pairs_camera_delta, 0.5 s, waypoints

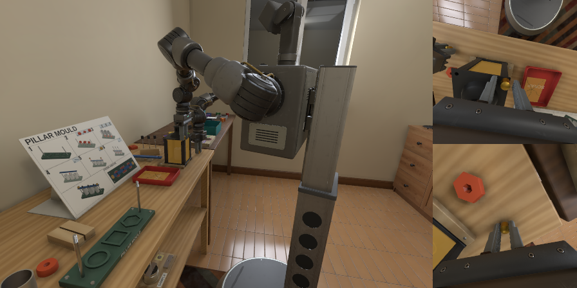R -110 43 1345, -2 95 30, 56 -24 79, 18. L -165 -36 1113, -2 95 30, -23 28 -93, 34. Base. Camera 1267, 2 -95 -30

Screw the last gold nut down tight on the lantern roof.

R: position x=-38 y=-75 z=-22 rotation rx=+0.3 ry=-14.8 rz=-4.5 grip=-18 | L: position x=-15 y=-26 z=-29 rotation rx=+4.3 ry=-5.9 rz=+1.6 grip=+16 | base forward=+0 left=+0 turn_left=+0.0
